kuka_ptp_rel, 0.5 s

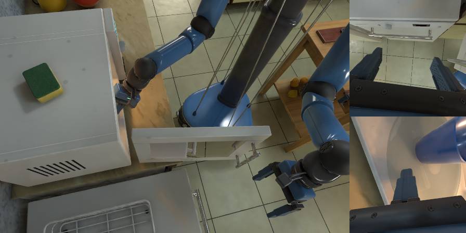R joints 10 16 85 -9 -56 126, 677 -349 17, 68 -25 -69, 45 -60 66, 0. L joints 5 29 94 12 -99 126, 667 222 133, 43 -17 -89, -75 -62 -24, 94. Torso joints 772. Camera 874 -11 755, -39 -17 -90, -53 85 7

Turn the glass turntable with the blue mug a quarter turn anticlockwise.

R: PTP_REL {A1 6.44, A2 -1.83, A3 2.66, A4 1.21, A5 -0.95, A6 -5.92}
R: GRIP(0.3)
